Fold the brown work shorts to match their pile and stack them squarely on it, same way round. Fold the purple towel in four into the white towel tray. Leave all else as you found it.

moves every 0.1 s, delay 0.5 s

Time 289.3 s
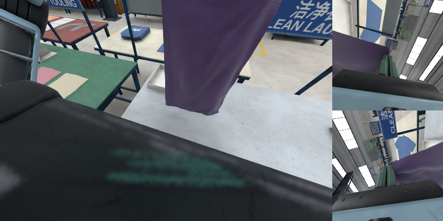C554 R569490341531534589489594468002e612507262 L500490365531534589511406532003e421515328 E520554

B500483500
B500479500
B500476500
B500473500
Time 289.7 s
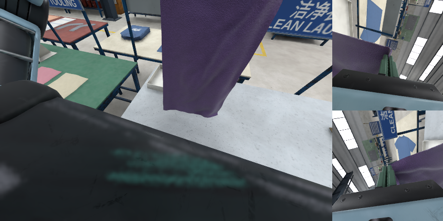C554 R569490341531534589489594468002e612507262 L500490365531534589511406532003e421515328 E520554

B500470500
B500468500
B501466500
B501464500
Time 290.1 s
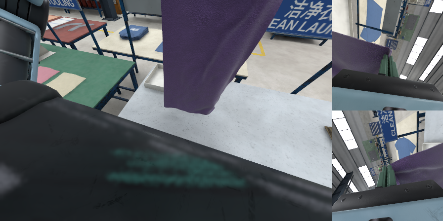C554 R569490341531534589489594468002e612507262 L500490365531534589511406532003e421515328 E520554

B500463500
B500462500
B500462500
B500462500
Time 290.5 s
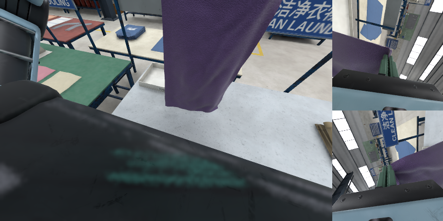C554 R569490341531534589489594468002e612507262 L500490365531534589511406532003e421515328 E520554

B500463500
B500464500
B500466500
B501468500
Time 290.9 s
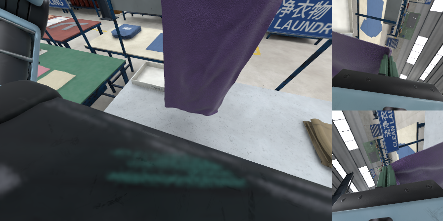C554 R569490341531534589489594468002e612507262 L500490365531534589511406532003e421515328 E520554

B501470500
B500472500
B500476500
B500480500
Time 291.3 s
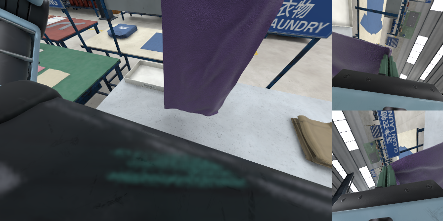C554 R569490341531534589489594468002e612507262 L500490365531534589511406532003e421515328 E520554

B500483500
B500487500
B500491500
hold
